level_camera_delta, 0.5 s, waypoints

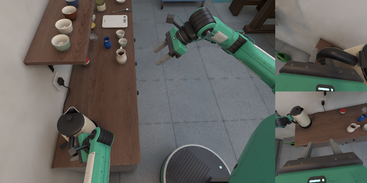R 97 494 464, -64 77 -4, -6 0 100, 60. L -275 750 103, -71 67 -20, -33 -8 94, 27. Camera 885, 2 86 50, 100 -2 0

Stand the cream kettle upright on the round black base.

R500500500500500500500 L525480510502500500526
